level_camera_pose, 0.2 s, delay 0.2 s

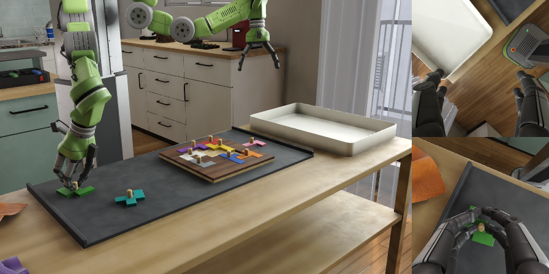R -363 442 980, -36 92 15, 41 1 91, 0, tips 18 -4 147, 18 9 147, -18 14 147, -18 -11 147. L 204 268 1655, 4 99 -11, -100 4 6, 126, tips 18 74 147, 18 -74 147, -18 -74 147, -18 74 147. Base. Camera 484, -1 32 95, 100 2 0
R409611495464592515541501591000t500500500i500500500m500500500r500500500 L551567664504599489400504506126t500500500i500500500m500500500r500500500 B500500500

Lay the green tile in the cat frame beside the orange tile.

R409604495t500504499i500495498m500493498r500507497
